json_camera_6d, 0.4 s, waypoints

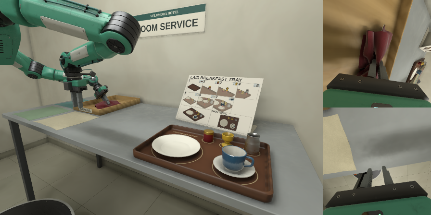R -404 -12 810, 1 97 25, 86 12 -50, 30. L -405 -31 1266, 56 83 -7, 67 -50 -55, 7. Base. Camera 335, 0 -97 -25
{"right": {"position": [-0.404, -0.012, 0.810], "rotation": [0.514, -0.215, 0.830, 0.858, 0.122, -0.500], "gripper": 0.030}, "left": {"position": [-0.405, -0.031, 1.266], "rotation": [0.488, -0.257, 0.834, 0.673, -0.497, -0.547], "gripper": 0.007}, "base": [0.000, 0.000, 0.000]}

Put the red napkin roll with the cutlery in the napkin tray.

{"right": {"position": [-0.404, -0.012, 0.810], "rotation": [0.514, -0.215, 0.830, 0.858, 0.122, -0.500], "gripper": 0.030}, "left": {"position": [-0.412, -0.029, 1.271], "rotation": [0.473, -0.241, 0.848, 0.625, -0.587, -0.515], "gripper": 0.006}, "base": [0.000, 0.000, 0.000]}
